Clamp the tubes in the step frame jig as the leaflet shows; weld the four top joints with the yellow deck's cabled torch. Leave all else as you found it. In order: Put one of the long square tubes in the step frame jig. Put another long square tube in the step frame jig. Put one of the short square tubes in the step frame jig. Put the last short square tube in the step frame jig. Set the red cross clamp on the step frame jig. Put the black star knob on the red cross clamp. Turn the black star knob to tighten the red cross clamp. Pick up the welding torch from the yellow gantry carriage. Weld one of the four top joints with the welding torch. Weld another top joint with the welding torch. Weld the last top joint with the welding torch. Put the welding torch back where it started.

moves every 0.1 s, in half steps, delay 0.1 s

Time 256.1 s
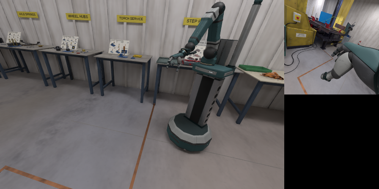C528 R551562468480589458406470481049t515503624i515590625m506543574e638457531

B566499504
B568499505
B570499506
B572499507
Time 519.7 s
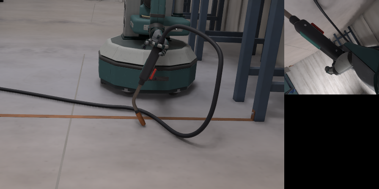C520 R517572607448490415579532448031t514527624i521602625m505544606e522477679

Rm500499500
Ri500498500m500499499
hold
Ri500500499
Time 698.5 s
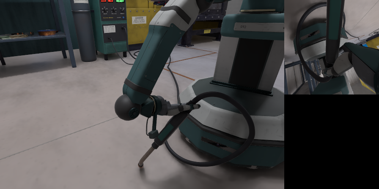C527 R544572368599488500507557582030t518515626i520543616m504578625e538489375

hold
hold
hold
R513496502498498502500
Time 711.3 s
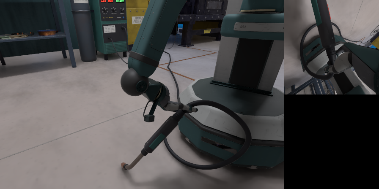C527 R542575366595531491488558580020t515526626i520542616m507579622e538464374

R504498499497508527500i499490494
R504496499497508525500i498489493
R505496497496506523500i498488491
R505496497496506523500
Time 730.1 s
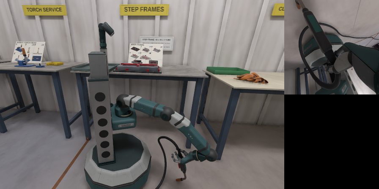C521 R566685439447508584442569457024t513527626i520553626m504578626e543607441

R500508500e501508498
R500510500
R500512500e500512500
R500510500
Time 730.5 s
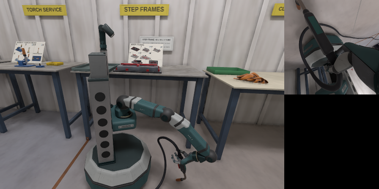C521 R566687439447508585442569457024t513527626i520553626m504578626e543609441

R500510500e502512501
R500512500e502512501
R500514500
R500516500e500516500
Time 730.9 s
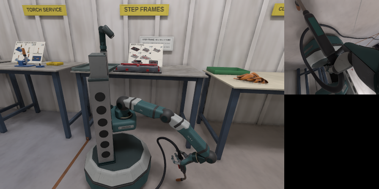C521 R566688439448509585442569457023t513526626i520550625m504578626e543610441

R500500500500500500500e500498500
hold
hold
Ri500498500
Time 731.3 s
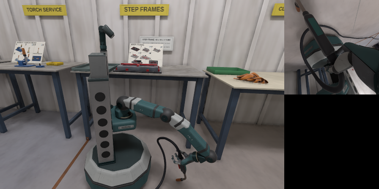C521 R566688439448510585442569456024t513526626i520552625m504578626e543610441

hold
Ri500498499
R497500500
R499494502499500502500
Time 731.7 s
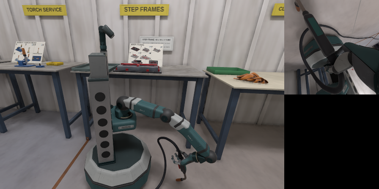C521 R566688439448510585442569456024t514526626i520550625m504578626e543610441

R496490502496502505500
R491492505495504509500
R487496507494506511500
R485498509493506512500
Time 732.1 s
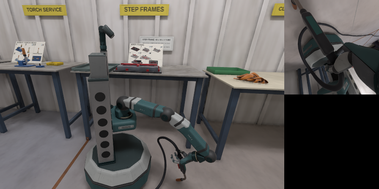C521 R565687440450510586437564456023t514527626i520551625m504578626e543607441

R485500509491506514500
R485502509491506514500
R491500505495504509500
hold
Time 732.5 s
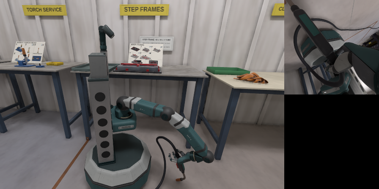C521 R562687441453510588430556456022t514527626i520551625m504578626e543606441

hold
R500500500
hold
hold
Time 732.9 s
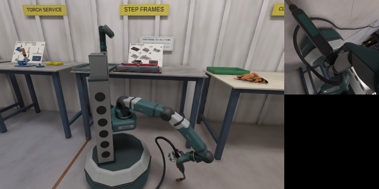C521 R562687441453510588430556456022t514527626i520551625m504578626e543606441

hold
R499500502499500502500
R496500505496502505500
R492500506495504509500
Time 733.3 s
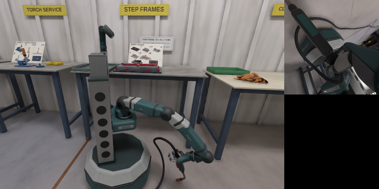C521 R561687442453511588428553456022t514527626i520551625m504578626e543606441

R489500507495504509500
R489500507497502507500
R493498505495502506500
hold
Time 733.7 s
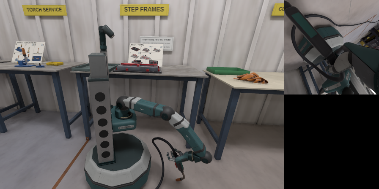C521 R559687443455511589425548456023t514527626i520551625m504578626e543606441

hold
R502500501
hold
hold
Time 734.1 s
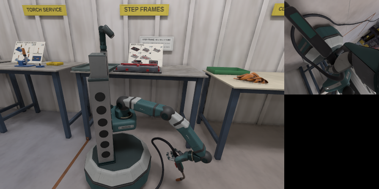C521 R559687443455511589424548455023t514527626i520551625m504578626e543606441

hold
Rm500491501
Rm500487497
Rm500486496
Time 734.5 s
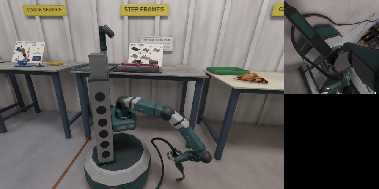C521 R559687443455511589424548455019t514527626i520551625m504570625e543606441

Rm500486495
Rm501487494
Rm501487493
Rm501488492
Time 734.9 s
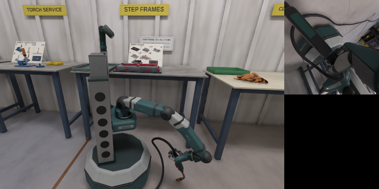C521 R559687443455511589424548455009t513527626i520551625m505551616e543606441

Rm500489492
Rm500489491
Rm500490490
Rm501491490
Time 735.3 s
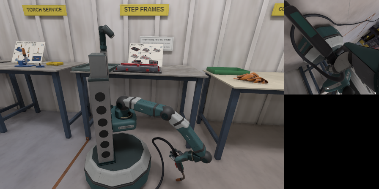C521 R559687443455511588424548455002t513528626i520550625m505539607e543606441

Rm502492490
Rm503494492
Ri500506501m501499499
Ri499507501m499502503
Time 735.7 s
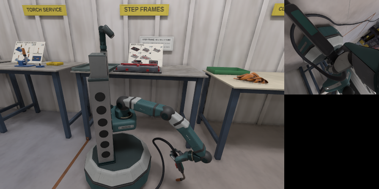C521 R559687443455511589424548455002t514526626i520552625m507534601e543605441

Ri498507501m498505506
Ri499507500m499507508
Ri500507500m500507507
Ri501507500m500504504
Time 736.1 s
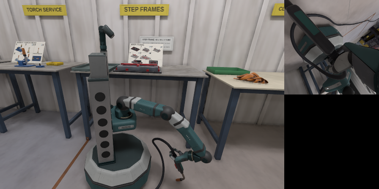C521 R559687443455511589424548455011t513527626i519562625m505543611e543605441

Ri501507500m500498498
Ri500508500m499494495
Ri500509500m499493493
Ri500510500m501491490
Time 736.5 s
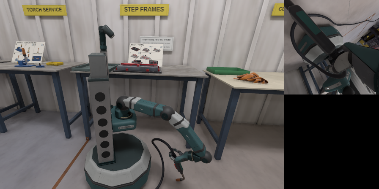C521 R559687443455511589424548455012t513527626i520570625m505540607e543606441

Ri500507500m501491490
Rm502493492
Rm502497497
Rm501501502
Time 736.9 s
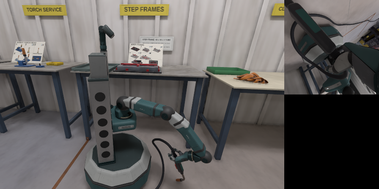C521 R559687443455511589424548455014t514526626i520576625m506533600e543606441

Rm500505507
R501500506497500500500m498509510
R504502511493500502500m498510509
R509502520489498504500m500507505
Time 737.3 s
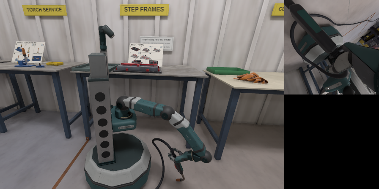C521 R559687444455513588424546454017t514527626i520577625m505542610e543605442

R513502529483498505500m500501499
R515500535481498505500m501492492
R515502538479498506500m501490490
R516502541481496505500m501493493
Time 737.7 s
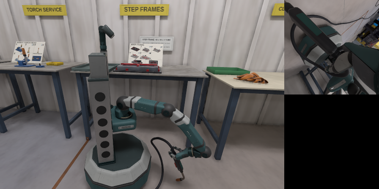C521 R562688452452524585423536447015t514528626i520577625m506538604e546602448

R514502543483494505500
R513502541486494504500
R513504541488494506500
R513504541489494504500
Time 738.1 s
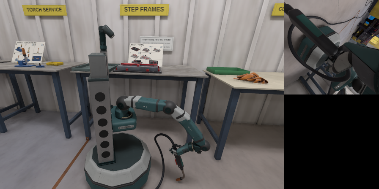C521 R565689460448530580425527440014t514527626i520577625m506536603e549601455

R513504541489492504500
R511504540490492502500
R510504539492492504500
R508504540493492502500
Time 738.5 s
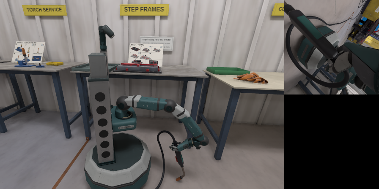C521 R566690468443534575428522435014t514527626i520577625m506536603e551602463

R507506539494490501500
R501506540497490500500
R498508540497490500500
R497508536500490500500
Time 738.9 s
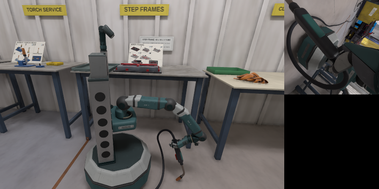C521 R566692477437537568433519428014t514527626i520577625m506536603e552602470

R498506532500492500500
R498504519500494500500
hold
hold
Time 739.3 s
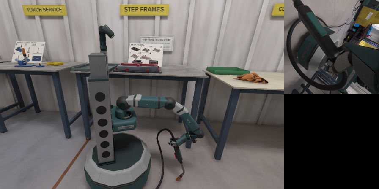C521 R566693481435537566436519426014t514527626i520577625m506536603e553603474

hold
hold
hold
hold
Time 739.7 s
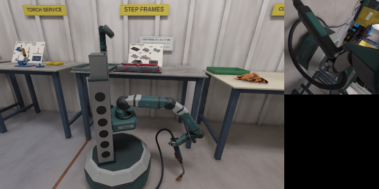C521 R566693481435537566436519426014t514527626i520577625m506536603e553602474

Ri501511500
hold
hold
hold
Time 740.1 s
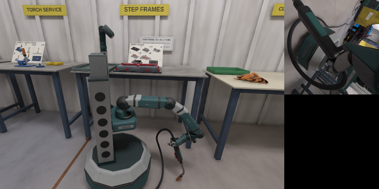C521 R566693481435537566436519426019t514527626i521587625m506536603e553602474

Ri500501500
hold
hold
hold
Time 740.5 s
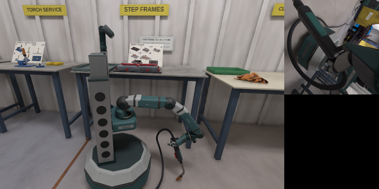C521 R566693481435537566436519426020t513527626i521588625m506536603e553602474

hold
R499496486500504500500
R497494472500508500500
R496492461500510500500
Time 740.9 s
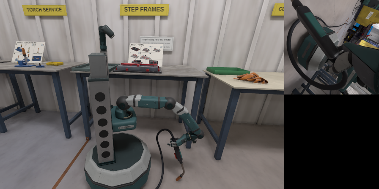C521 R566692478437537568433519428020t513527626i521588625m506536603e553602472

R497492456500512500500
R494492454503512500500
R494494454506512499500
R494496454507510498500
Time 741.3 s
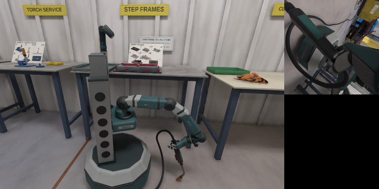C521 R565690468443535574427521435020t513527626i521588625m506536603e551600464

R493498455507510498500
R490498456510508498500
R490500456513508497500
R490500456514508496500
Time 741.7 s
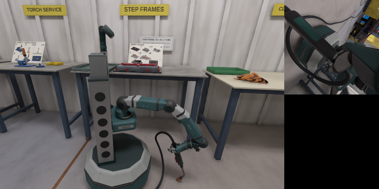C521 R563690459449531580424527441020t513527626i521588625m506536603e549601456

R491502457515506497500
R490504458517506495500
R487506459518504497500
R488506457519504495500
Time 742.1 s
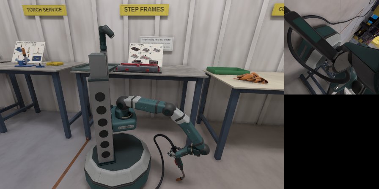C521 R561690451453523585423535447020t513527626i521588625m506537603e546604448

R487508459519504495500
R487508459516504493500
R487512459515504491500
R490514458513504490500
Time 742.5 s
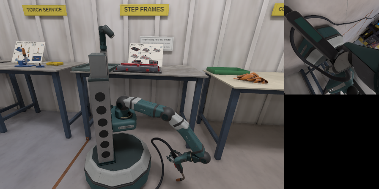C521 R558692441457513590423547456020t513527626i521588625m506537603e543609441

R490514461512504489500
R491512467509504489500
R495508475506502492500
R497506487
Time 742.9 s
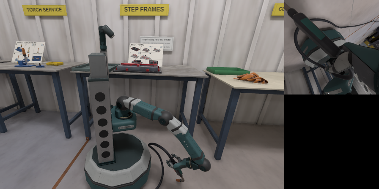C521 R557695435461510591425554462020t513527626i521588625m506537603e539613435

R500502497
R502500501500500500500
hold
hold
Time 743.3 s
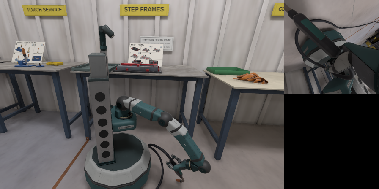C521 R556695435461510591425554462020t513527626i521588625m506537603e539613435

hold
R502502501
R502504501
R502506501e502506501
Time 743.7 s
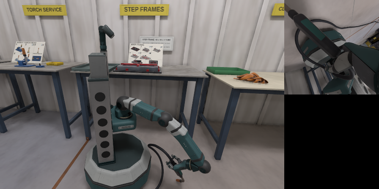C521 R557695435461510591425554462020t513527626i521588625m506537603e539614435

R500508503
R500506503
R502504501
hold
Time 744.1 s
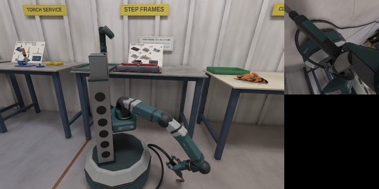C521 R556697435461510591425554462020t513527626i521588625m506537603e539615435

hold
hold
Rt500495498i500487500m499508509
Ri502493502m499510509
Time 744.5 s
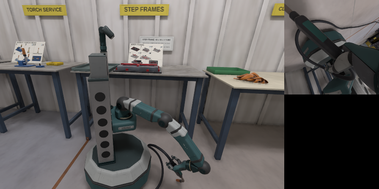C521 R556697435461510591425554462020t513527625i521585626m506538605e539615435

Ri502493502m499511509
Ri503493501m499512508
Ri503493501m498512508
Ri502493501m499513507
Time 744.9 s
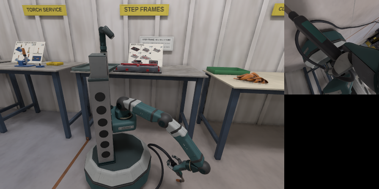C521 R556697435461510591425554462028t513523624i524577628m504554618e539615435

Ri500494501m499514506
Rm499514505
hold
hold
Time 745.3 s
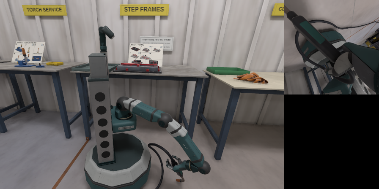C521 R556697435461510591425554462034t513523624i525572629m503571625e539615435

hold
hold
hold
R502502501e502502501
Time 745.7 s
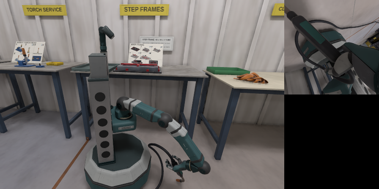C521 R556697435461510591425554462035t513523624i525572629m502572625e539615435

R502504501
R502506501e500504500
R502506501
R500508500i500498499
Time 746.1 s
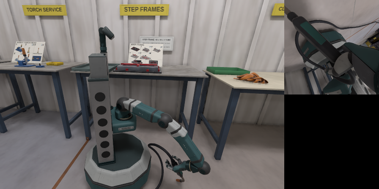C521 R556698435461510591425554462035t513523624i524572629m502572625e539617435

R500506500e502506501
R502510501i500498500e500508500
R502510501
R502508501
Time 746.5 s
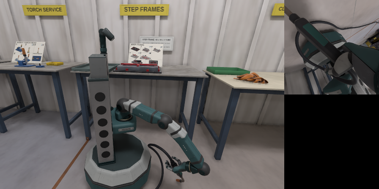C521 R556700435461510591425554462035t513522624i524571628m502572625e539619435

R502508501e500510500
R502512501e502512501
R502510501
R502508501
